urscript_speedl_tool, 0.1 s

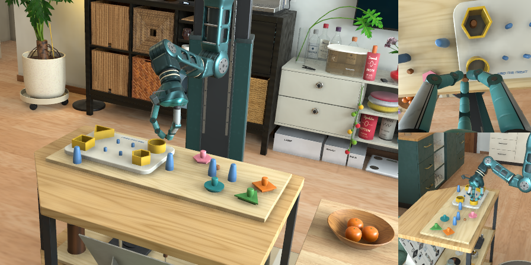R -55 564 1357, -4 99 -11, -52 7 85, 10, tips 0 -12 151, 11 7 152, -14 8 152. Base. Camera 647, 3 38 93, 100 -7 0

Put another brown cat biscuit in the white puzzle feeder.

speedl(in_tool([0.055, 0.054, 0.047, -0.15, -0.21, 0.02]), a=5)
rq_move(255)
set_thumb([0.000, 0.000, 0.000])
set_index([0.000, 0.000, 0.000])
set_middle([0.000, 0.000, 0.000])
set_base([0.000, 0.000, 0.00])
